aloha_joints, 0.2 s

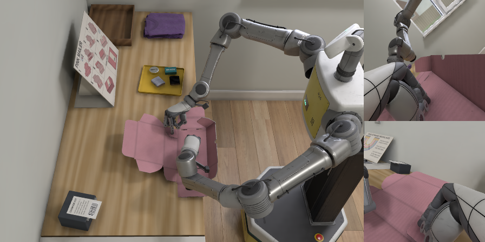R joints 74 53 -107 98 -19 -25 143, 691 -76 814, 18 45 -88, 93 21 29, 0, tips 22 47 87, 19 49 134, 7 47 80, -11 44 72. L joints 67 45 -94 79 -15 43 67, 597 14 804, -1 -43 -90, 23 88 -42, 0, tips 22 -48 87, 18 -54 135, 7 -47 81, -11 -44 71. Torso joints 655. Base. Camera 727 1115 2292, -4 -65 -76, -100 3 3
[1.174, 0.781, -1.640, 1.371, -0.263, 0.757, 1.167, 0.00, 0.022, -0.048, 0.087, 0.018, -0.054, 0.135, 0.007, -0.047, 0.081, -0.011, -0.044, 0.071, 1.294, 0.925, -1.871, 1.707, -0.336, -0.437, 2.499, 0.00, 0.022, 0.047, 0.087, 0.019, 0.049, 0.134, 0.007, 0.047, 0.080, -0.011, 0.044, 0.072, 0.655, 0.000, 0.000, 0.000]

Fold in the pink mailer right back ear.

[1.107, 0.894, -1.572, 1.448, -0.240, 0.786, 1.110, 0.00, 0.023, -0.048, 0.087, 0.017, -0.054, 0.135, 0.007, -0.047, 0.081, -0.011, -0.044, 0.072, 1.306, 0.948, -1.873, 1.750, -0.399, -0.390, 2.439, 0.00, 0.023, 0.047, 0.087, 0.018, 0.052, 0.135, 0.007, 0.047, 0.080, -0.011, 0.044, 0.072, 0.656, 0.000, 0.000, 0.001]
